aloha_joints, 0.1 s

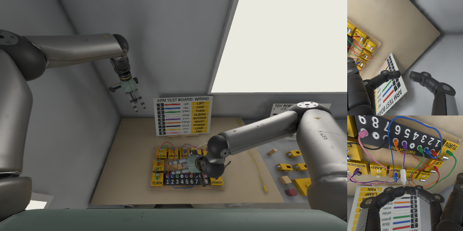R joints 79 35 -114 139 -61 -54 71, 358 -81 175, 39 24 -89, -37 93 9, 0, tips 0 -10 129, 23 103 128, 0 5 132, -23 104 128. L joints 112 23 -125 67 -73 28 -13, 659 239 340, 0 -1 -100, 82 57 0, 16, tips 0 18 129, 23 -103 129, 0 -16 131, -23 -103 129. Torso joints 839. Base. Head 0 49. Camera 135 0 803, 66 0 -75, 0 -100 0
[1.947, 0.397, -2.177, 1.168, -1.275, 0.493, -0.222, 0.13, 0.000, 0.018, 0.129, 0.023, -0.103, 0.129, 0.000, -0.016, 0.131, -0.023, -0.103, 0.129, 1.383, 0.619, -1.995, 2.421, -1.056, -0.935, 1.237, 0.00, 0.000, -0.010, 0.129, 0.023, 0.103, 0.128, 0.000, 0.005, 0.132, -0.023, 0.104, 0.128, 0.839, 0.000, 0.000, 0.000, 0.001, 0.851]

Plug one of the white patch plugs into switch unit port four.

[1.948, 0.397, -2.175, 1.172, -1.276, 0.492, -0.219, 0.13, 0.000, 0.018, 0.129, 0.023, -0.103, 0.129, 0.000, -0.016, 0.131, -0.023, -0.103, 0.129, 1.264, 0.489, -2.020, 2.301, -1.011, -1.015, 1.235, 0.00, 0.000, -0.002, 0.124, 0.023, 0.104, 0.128, 0.000, -0.009, 0.123, -0.023, 0.104, 0.128, 0.839, 0.000, 0.000, 0.000, 0.004, 0.851]
